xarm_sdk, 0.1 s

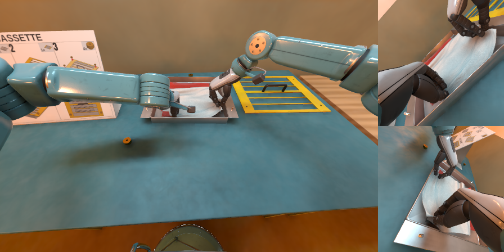R 595 -122 47, -4 -13 -99, 28 95 -14, 0, tips 14 38 125, 20 51 126, 4 50 125. L 561 55 23, 9 -1 -100, -99 6 -9, 5, tips 15 -38 124, 21 -58 125, 4 -58 125. Base. Head 0 50. Camera 197 0 379, 64 0 -77, 0 -100 0
right.set_servo_cartesian([595.1, -122.3, 46.7, -172.0, -0.1, 163.8])
right.set_gripper_position(0)
right.move_thumb(14.2, 38.0, 125.2)
right.move_index(20.4, 50.9, 125.8)
right.move_middle(4.2, 49.9, 125.1)
left.set_servo_cartesian([560.9, 55.5, 22.6, -175.1, -0.1, -93.4])
left.set_gripper_position(47)
left.move_thumb(15.3, -37.8, 124.2)
left.move_index(21.1, -58.2, 125.4)
left.move_middle(4.3, -57.9, 125.2)
base.move(0.0, 0.0, 0.0)
head.move(0.0, 49.9)

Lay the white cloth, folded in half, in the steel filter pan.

right.set_servo_cartesian([595.0, -122.2, 46.8, -172.0, -0.1, 163.8])
right.set_gripper_position(2)
right.move_thumb(17.0, 59.8, 117.0)
right.move_index(19.7, 36.8, 119.9)
right.move_middle(4.6, 43.9, 122.0)
left.set_servo_cartesian([559.2, 55.7, 21.8, -175.0, 0.0, -93.4])
left.set_gripper_position(2)
left.move_thumb(15.3, -41.1, 124.2)
left.move_index(21.1, -53.1, 125.4)
left.move_middle(4.3, -52.8, 125.2)
head.move(-0.1, 49.9)
